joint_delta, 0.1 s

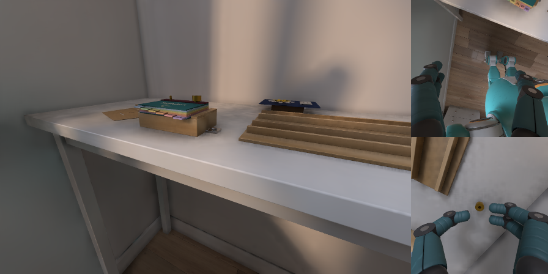R joints 101 91 -78 64 103 -87 -21, 538 -558 29, -1 0 -100, 95 31 -1, 30, tips 0 -24 129, 12 23 130, -12 23 131. L joints 145 103 -70 141 -43 102 -15, 262 252 204, 0 0 -100, 0 -100 0, 126, tips 0 75 145, 12 -74 147, -12 -74 147. Torso joints 378. Base. Camera 185 20 91, 91 20 -35, 22 -98 0

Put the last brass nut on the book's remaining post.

R507502478505511518501499t500500500i500500500m500500500 L501499501499501501501500 B500500500
